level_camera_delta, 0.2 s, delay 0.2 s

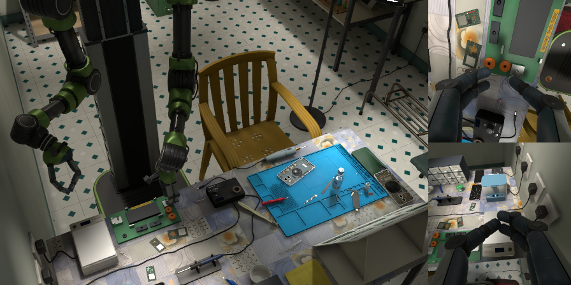R -446 1133 895, 34 58 -74, -91 0 -42, 0, tips 0 -7 142, 12 5 146, -12 5 146. L -145 1302 996, 3 98 -20, -49 19 85, 28, tips 0 23 145, 12 -22 146, -12 -22 147. Base. Camera 1398, 1 72 70, 100 -1 0

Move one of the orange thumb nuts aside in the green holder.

R500500500t500526482i500477486m500477486 L504508490493589487501i500500500m500500500 B500500500
